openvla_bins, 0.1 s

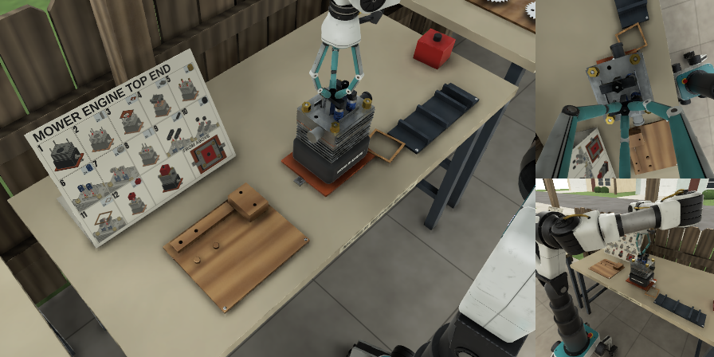R 145 -195 1139, 0 62 79, -6 78 -62, 11, tips 0 -12 199, 11 6 199, -10 6 199. Base. Camera 1024, 0 -62 -79

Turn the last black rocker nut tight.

128 128 128 128 154 161 0 128 128 128 128 128 128 128 128 128 128 128 128
